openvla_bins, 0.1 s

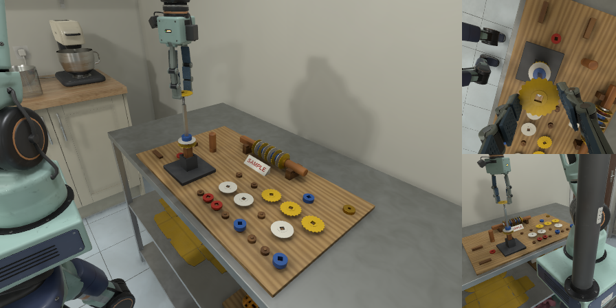R -139 -188 751, -1 87 50, 31 -47 82, 55. Base. Camera 510, 1 -86 -50

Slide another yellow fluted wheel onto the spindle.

128 132 131 128 129 128 88 128 128 128
